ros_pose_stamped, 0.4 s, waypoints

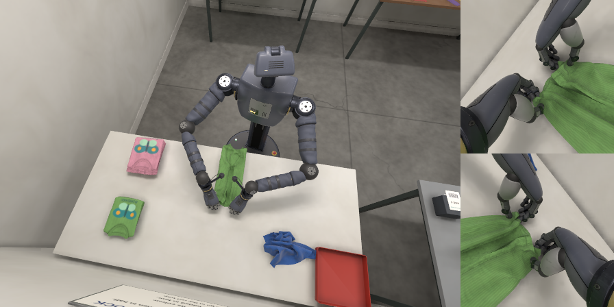R 630 -65 15, -10 3 -100, 73 68 -5, 17, tips 16 35 122, 21 65 124, 4 69 124, -12 67 122, -28 69 110. L 612 50 15, -7 -6 -100, -94 32 5, 15, tips 16 -36 122, 21 -64 124, 4 -68 124, -13 -67 122, -28 -69 110. Base. Camera 857 113 1298, -39 -15 -91, -37 93 1
right_pose: {position: {x: 0.6303, y: -0.0651, z: 0.0152}, orientation: {x: -0.401, y: -0.915, z: 0.008, w: 0.049}}
right_gripper: {position: 0.0172}
right_thumb: {thumb_x: 0.0162, thumb_y: 0.0348, thumb_z: 0.1216}
right_index: {index_x: 0.0212, index_y: 0.0649, index_z: 0.1243}
right_middle: {middle_x: 0.0041, middle_y: 0.0692, middle_z: 0.1241}
right_ring: {ring_x: -0.0124, ring_y: 0.0671, ring_z: 0.1216}
right_little: {little_x: -0.0279, little_y: 0.0693, little_z: 0.1096}
left_pose: {position: {x: 0.6121, y: 0.0503, z: 0.0151}, orientation: {x: 0.581, y: -0.812, z: 0.004, w: 0.048}}
left_gripper: {position: 0.0155}
left_thumb: {thumb_x: 0.0162, thumb_y: -0.0359, thumb_z: 0.1216}
left_index: {index_x: 0.0209, index_y: -0.0643, index_z: 0.1244}
left_middle: {middle_x: 0.0038, middle_y: -0.0684, middle_z: 0.1241}
left_ring: {ring_x: -0.0127, ring_y: -0.0667, ring_z: 0.1216}
left_little: {little_x: -0.0279, little_y: -0.0687, little_z: 0.1096}
base: {forward: 0.0000, left: 0.0000, turn_left: 0.000}

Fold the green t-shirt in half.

right_pose: {position: {x: 0.6274, y: -0.0680, z: 0.0137}, orientation: {x: -0.401, y: -0.915, z: 0.009, w: 0.050}}
right_gripper: {position: 0.0078}
right_thumb: {thumb_x: 0.0162, thumb_y: 0.0404, thumb_z: 0.1211}
right_index: {index_x: 0.0212, index_y: 0.0594, index_z: 0.1236}
right_middle: {middle_x: 0.0041, middle_y: 0.0644, middle_z: 0.1239}
right_ring: {ring_x: -0.0124, ring_y: 0.0624, ring_z: 0.1216}
right_little: {little_x: -0.0280, little_y: 0.0637, little_z: 0.1097}
left_pose: {position: {x: 0.6088, y: 0.0519, z: 0.0135}, orientation: {x: 0.582, y: -0.812, z: 0.002, w: 0.050}}
left_gripper: {position: 0.0067}
left_thumb: {thumb_x: 0.0162, thumb_y: -0.0399, thumb_z: 0.1206}
left_index: {index_x: 0.0209, index_y: -0.0603, index_z: 0.1234}
left_middle: {middle_x: 0.0038, middle_y: -0.0644, middle_z: 0.1241}
left_ring: {ring_x: -0.0127, ring_y: -0.0627, ring_z: 0.1216}
left_little: {little_x: -0.0279, little_y: -0.0647, little_z: 0.1096}
base: {forward: -0.0002, left: 0.0000, turn_left: 0.000}
